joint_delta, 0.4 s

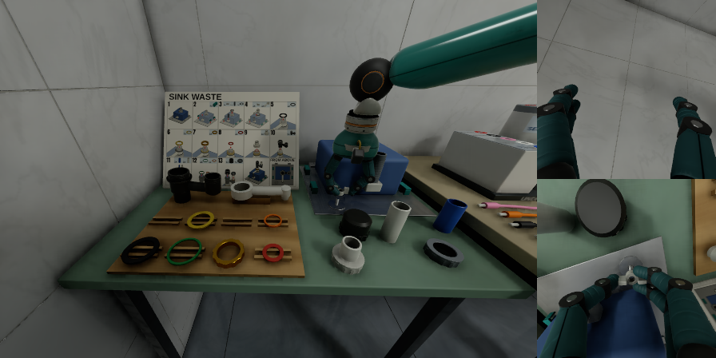R joints 55 81 -55 106 77 -72 -7, 438 -382 45, 3 -2 -100, 69 72 1, 17, tips 0 -18 145, 12 17 146, -12 16 146. L joints 165 -17 43 58 98 104 -166, 357 34 901, 91 40 -10, 0 -22 -97, 126, tips 0 75 145, 12 -74 147, -12 -74 147. Torso joints 446. Base. Head -27 29. Camera 186 -42 279, 78 -40 -48, -46 -89 0

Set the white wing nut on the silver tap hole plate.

R494495503477521512473486t500512496i500491497m500491497 B500500500
